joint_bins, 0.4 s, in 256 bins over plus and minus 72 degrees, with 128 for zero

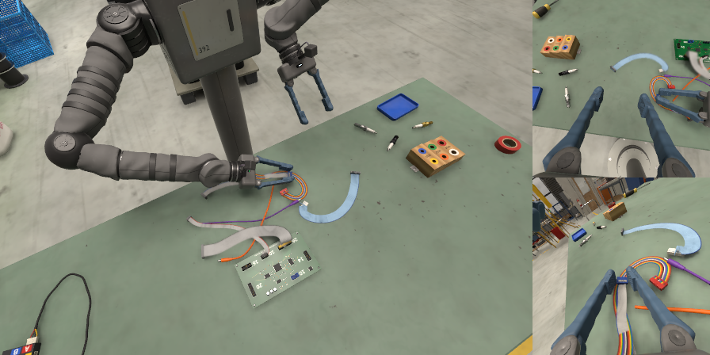R joints 71 47 -107 108 50 2 -149, 509 -3 23, 32 87 -38, 86 -44 -27, 21. L joints 124 29 -126 144 -153 91 87, 455 133 167, 66 5 -75, -6 -99 -13, 70. Camera 898 -252 692, -51 22 -83, 51 85 -9

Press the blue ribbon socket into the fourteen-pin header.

120 129 137 130 124 121 124 40 128 128 128 128 128 128 128 144
